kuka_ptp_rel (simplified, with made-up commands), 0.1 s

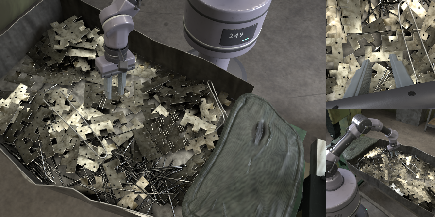R joints 60 50 79 -4 43 -94, 357 -525 190, 18 -17 -97, 29 -93 22, 34. Torso joints 14. Camera 953 -524 1042, -50 14 -86, 25 97 1

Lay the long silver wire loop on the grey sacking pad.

PTP_REL {A1 1.85, A2 2.17, A3 -3.05, A4 1.72, A5 -0.13, A6 -4.45}
GRIP(28.7)
